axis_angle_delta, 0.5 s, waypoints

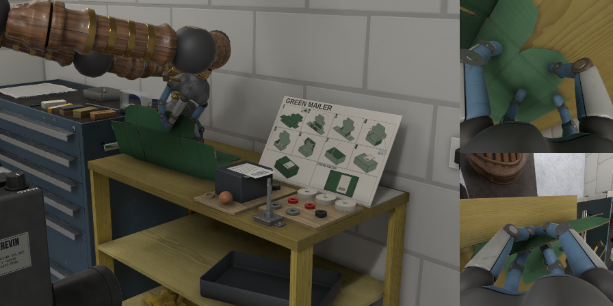R 707 42 162, -34 38 -86, 68 73 5, 1, tips 0 -10 177, 12 -1 175, -1 11 178, -11 3 176. L 854 200 21, 0 -1 -100, -14 99 -1, 72, tips 0 43 178, 97 0 179, 0 -49 179, -75 0 179. Base. Camera -287 -1484 573, 60 75 -27, 78 -63 0

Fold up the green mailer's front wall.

right position: -4.8 -0.6 -2.6; rotation: -0.11 0.99 0.08 7.8; gripper: 0.0; thumb: -0.2 2.6 -1.9; index: -2.3 0.4 -1.6; middle: 0.2 -3.9 -3.4; ring: 3.5 -0.4 -2.9
left position: -0.9 4.0 5.6; rotation: -0.99 -0.12 -0.07 7.6; gripper: 7.7; thumb: 0.0 0.2 0.0; index: 0.0 0.0 0.0; middle: -0.1 -0.1 0.0; ring: 0.0 0.0 0.0
base: 0.0 0.0 0.0
